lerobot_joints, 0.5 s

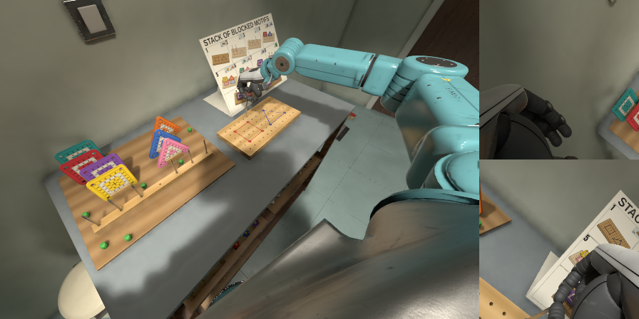R joints 82 64 -78 86 72 -43 15, 623 -385 125, 11 3 -99, 98 19 11, 0, tips 17 37 106, 19 53 108, 6 44 67. L joints 88 40 -29 98 55 -115 30, 548 301 382, 0 0 -100, -100 0 0, 23, tips 15 -28 124, 24 -65 125, 6 -65 125. Torso joints 258. Base. Head -33 52. Camera 151 -41 525, 51 -34 -79, -55 -83 0
{"right_j1.pos": 81.8, "right_j2.pos": 63.7, "right_j3.pos": -77.8, "right_j4.pos": 85.5, "right_j5.pos": 72.2, "right_j6.pos": -42.9, "right_j7.pos": 15.3, "right_grip.pos": 0, "right_thumb_x.pos": 17.4, "right_thumb_y.pos": 37.0, "right_thumb_z.pos": 105.7, "right_index_x.pos": 19.0, "right_index_y.pos": 53.0, "right_index_z.pos": 107.6, "right_middle_x.pos": 6.4, "right_middle_y.pos": 44.2, "right_middle_z.pos": 66.7, "left_j1.pos": 88.1, "left_j2.pos": 40.5, "left_j3.pos": -28.7, "left_j4.pos": 98.5, "left_j5.pos": 55.4, "left_j6.pos": -115.3, "left_j7.pos": 30.3, "left_grip.pos": 23, "left_thumb_x.pos": 14.7, "left_thumb_y.pos": -27.9, "left_thumb_z.pos": 124.1, "left_index_x.pos": 23.9, "left_index_y.pos": -65.4, "left_index_z.pos": 125.2, "left_middle_x.pos": 6.1, "left_middle_y.pos": -65.4, "left_middle_z.pos": 125.2, "t1.pos": 257.8, "forward.pos": 0.0, "left.pos": 0.0, "turn_left.pos": 0.0, "pan.pos": -33.4, "tilt.pos": 52.3}

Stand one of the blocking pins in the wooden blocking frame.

{"right_j1.pos": 80.1, "right_j2.pos": 65.1, "right_j3.pos": -78.1, "right_j4.pos": 87.3, "right_j5.pos": 71.1, "right_j6.pos": -41.2, "right_j7.pos": 16.4, "right_grip.pos": 0, "right_thumb_x.pos": 18.5, "right_thumb_y.pos": 38.8, "right_thumb_z.pos": 104.3, "right_index_x.pos": 19.8, "right_index_y.pos": 50.4, "right_index_z.pos": 106.1, "right_middle_x.pos": 6.3, "right_middle_y.pos": 44.3, "right_middle_z.pos": 66.7, "left_j1.pos": 88.1, "left_j2.pos": 40.5, "left_j3.pos": -28.7, "left_j4.pos": 98.5, "left_j5.pos": 55.4, "left_j6.pos": -115.3, "left_j7.pos": 30.3, "left_grip.pos": 24, "left_thumb_x.pos": 14.6, "left_thumb_y.pos": -27.2, "left_thumb_z.pos": 124.2, "left_index_x.pos": 23.9, "left_index_y.pos": -65.5, "left_index_z.pos": 125.1, "left_middle_x.pos": 6.1, "left_middle_y.pos": -65.5, "left_middle_z.pos": 125.2, "t1.pos": 257.8, "forward.pos": 0.2, "left.pos": 0.0, "turn_left.pos": 0.0, "pan.pos": -33.4, "tilt.pos": 52.3}
